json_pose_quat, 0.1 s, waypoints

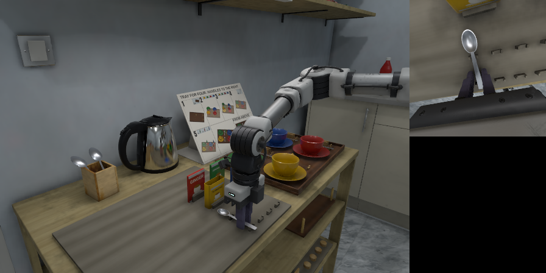R 469 473 21, 0 0 -100, 34 -94 0, 18. Base. Camera 10 827 461, 83 -44 -34, -47 -88 -1
{"arm": {"position": [0.469, 0.473, 0.021], "rotation": [0.000, -0.985, -0.175, 0.001], "gripper": 0.018}, "base": [0.000, 0.000, 0.000]}

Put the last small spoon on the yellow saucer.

{"arm": {"rotation": [0.001, -0.984, -0.178, 0.000], "gripper": 0.000}}
